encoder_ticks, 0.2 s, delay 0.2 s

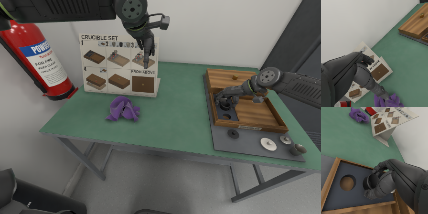R joints 97 48 -108 77 123 -49 -45, 601 -220 48, 0 0 -100, 48 87 0, 50, tips 13 8 105, 20 70 106, 5 70 106, -8 34 53, -18 33 47. L joints 135 33 -116 98 94 -68 63, 556 117 270, 0 0 -100, -100 0 0, 81, tips 13 10 103, 18 -89 104, 3 -90 105, -11 -90 102, -24 -88 86. Torso joints 603. Base. Camera 134 12 475, 69 11 -72, 15 -99 0
3152,2593,815,2928,3452,1492,1534,50,13,8,105,20,70,106,5,70,106,-8,34,53,-18,33,47,3584,2426,725,3166,3115,1279,2762,81,13,10,103,18,-89,104,3,-90,105,-11,-90,102,-24,-88,86,603,0,0,2048

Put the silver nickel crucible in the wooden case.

3159,2594,817,2929,3453,1485,1538,50,13,8,105,20,70,106,5,70,106,-8,34,55,-18,33,50,3584,2426,725,3167,3115,1279,2762,81,13,10,103,18,-89,104,3,-90,105,-11,-90,102,-24,-88,86,603,0,0,2048
